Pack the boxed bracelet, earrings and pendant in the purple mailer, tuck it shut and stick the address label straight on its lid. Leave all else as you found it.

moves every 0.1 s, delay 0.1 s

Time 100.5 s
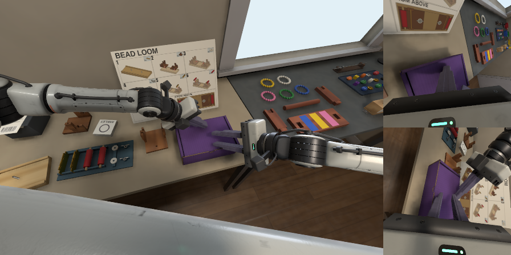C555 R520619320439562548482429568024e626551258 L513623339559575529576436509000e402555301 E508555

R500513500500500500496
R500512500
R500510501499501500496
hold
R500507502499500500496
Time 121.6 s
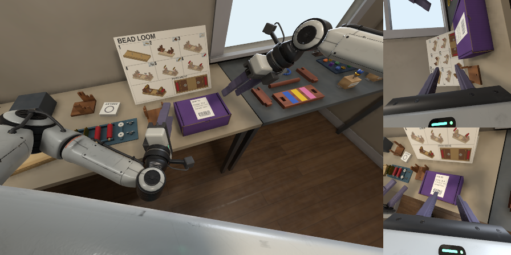C555 R535599359453585523583535543060e609538280 L479603340503517598505598483050e408574296 E508555

hold
hold
hold
hold
hold
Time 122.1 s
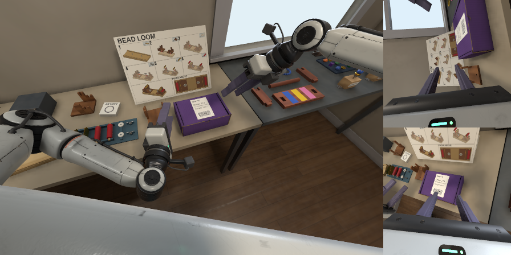C555 R535600359453585523583534543060e609538280 L479603340503517598505598483050e408574296 E508555

hold
hold
hold
hold
hold
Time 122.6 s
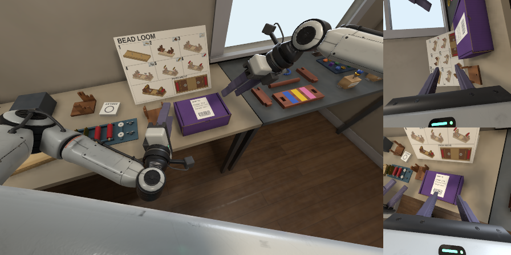C555 R535600359453585523583534543060e609538280 L479603340503517598505598483050e408574296 E508555

done
